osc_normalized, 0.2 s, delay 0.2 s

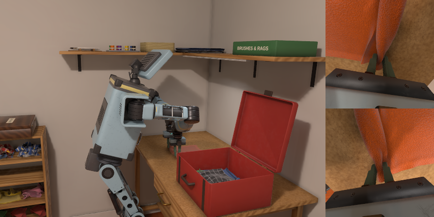R 385 24 29, 1 -1 -100, 100 -1 1, 19. L 387 204 29, 0 0 -100, -100 0 0, 18. Base. Camera -250 -1782 767, 27 94 -21, 96 -27 2

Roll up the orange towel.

[-0.027, 0.002, 0.015, 0.000, -0.007, 0.000, 0.68, -0.034, 0.003, 0.022, -0.001, -0.007, 0.000, 0.69, 0.000, 0.000, 0.000]
